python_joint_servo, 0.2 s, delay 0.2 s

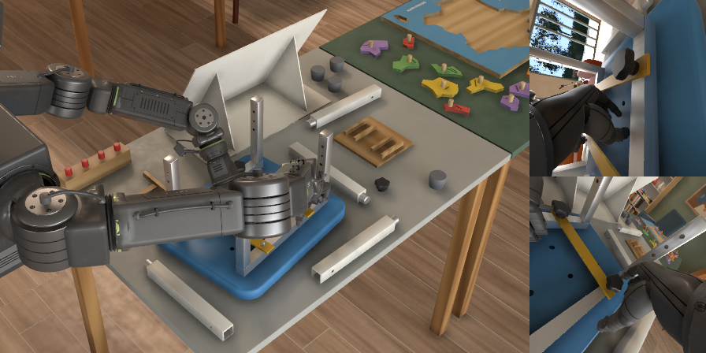R joints 86 31 -122 69 87 -21 19, 644 -166 84, 0 0 -100, 88 47 0, 51, tips 13 -2 104, 13 86 104, 6 36 62, -8 34 55, -18 33 50. L joints 65 12 -90 47 122 -54 -120, 573 -16 42, 34 -25 -90, 58 81 -1, 12, tips 12 -22 104, 13 -56 105, 5 -36 62, -8 -34 55, -18 -33 50. Torso joints 704. Base. Camera -220 -961 1203, 51 55 -66, 74 -68 1
right.servo_j([1.509, 0.539, -2.123, 1.204, 1.513, -0.374, 0.333])
right.gripper.move(0.051)
right.move_thumb(0.013, -0.002, 0.104)
right.move_index(0.013, 0.086, 0.104)
right.move_middle(0.006, 0.036, 0.062)
right.move_ring(-0.008, 0.034, 0.055)
right.move_little(-0.018, 0.033, 0.050)
left.servo_j([1.133, 0.209, -1.570, 0.828, 2.127, -0.936, -2.088])
left.gripper.move(0.012)
left.move_thumb(0.012, -0.022, 0.104)
left.move_index(0.013, -0.056, 0.105)
left.move_middle(0.005, -0.036, 0.062)
left.move_ring(-0.008, -0.034, 0.055)
left.move_little(-0.018, -0.033, 0.050)
torso.move(0.704)
base.move(0.000, 0.000, 0.000)

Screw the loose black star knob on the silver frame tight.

right.servo_j([1.515, 0.644, -2.116, 1.389, 1.239, -0.391, 0.576])
right.gripper.move(0.047)
right.move_thumb(0.012, -0.003, 0.104)
right.move_index(0.013, 0.078, 0.106)
left.servo_j([1.118, 0.185, -1.569, 0.779, 2.128, -0.941, -2.114])
left.gripper.move(0.018)
left.move_thumb(0.016, -0.019, 0.105)
left.move_index(0.013, -0.063, 0.106)
left.move_little(-0.018, -0.033, 0.049)
torso.move(0.706)
